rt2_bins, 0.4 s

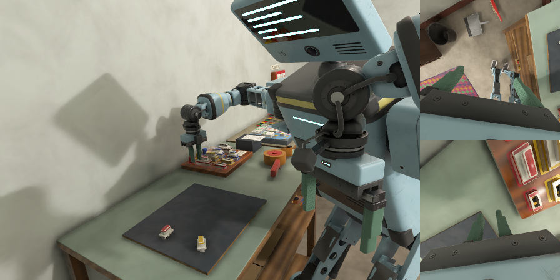R 341 -534 108, 0 0 -100, -95 -32 0, 27. L 345 259 267, 0 0 -100, 0 -100 0, 110. Base. Camera 645 541 539, -32 -90 -30, -93 36 -9

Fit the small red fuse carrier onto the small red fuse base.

0 167 189 128 127 129 77 193 128 128 128 128 128 128 0 128 128 128
